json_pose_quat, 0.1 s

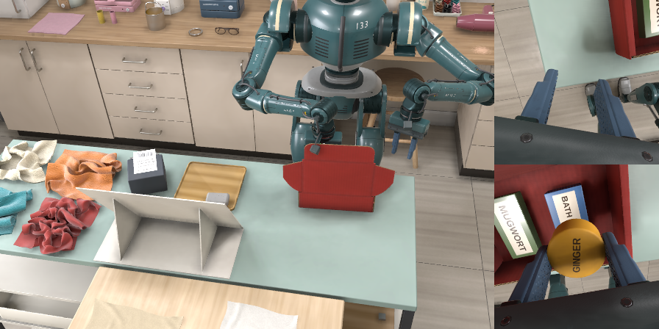R 486 -25 117, -1 -1 -100, 4 -100 0, 54. L 416 218 136, 18 -8 -98, -39 -92 0, 41. Base. Camera 1784 63 1273, -73 -19 -66, -19 98 -6
{"right": {"position": [0.486, -0.025, 0.117], "rotation": [0.003, 1.000, 0.020, -0.005], "gripper": 0.054}, "left": {"position": [0.416, 0.218, 0.136], "rotation": [0.020, 0.975, -0.199, 0.098], "gripper": 0.041}, "base": [0.000, 0.000, 0.000]}

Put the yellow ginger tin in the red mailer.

{"right": {"position": [0.489, 0.036, 0.113], "rotation": [0.000, 1.000, 0.021, -0.002], "gripper": 0.044}}
